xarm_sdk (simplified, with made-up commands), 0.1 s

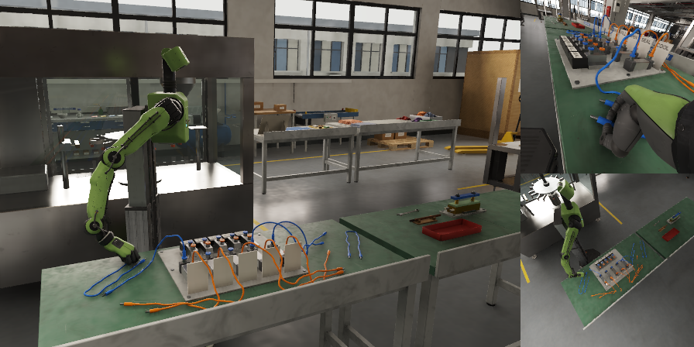R -34 -494 846, 12 35 -93, 94 -34 0, 0, tips 18 36 105, 19 56 107, 6 44 69, -10 40 61. Base. Camera 493 -2087 1629, 0 97 -24, 100 0 1
arm.set_servo_cartesian([-34.0, -494.3, 845.9, -179.9, -21.9, 70.4])
arm.set_gripper_position(0)
arm.move_thumb(17.9, 36.4, 105.4)
arm.move_index(18.7, 56.3, 107.3)
arm.move_middle(6.5, 43.6, 68.5)
arm.move_ring(-9.8, 40.3, 60.6)
base.move(0.0, 0.0, 0.0)

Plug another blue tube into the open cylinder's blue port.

arm.set_servo_cartesian([-31.5, -492.3, 869.1, -179.3, -25.5, 73.2])
arm.move_thumb(19.2, 49.5, 98.0)
arm.move_index(21.7, 42.2, 98.7)
arm.move_middle(6.5, 43.6, 65.5)
arm.move_ring(-9.8, 40.3, 58.5)
base.move(-0.1, 0.0, 0.0)
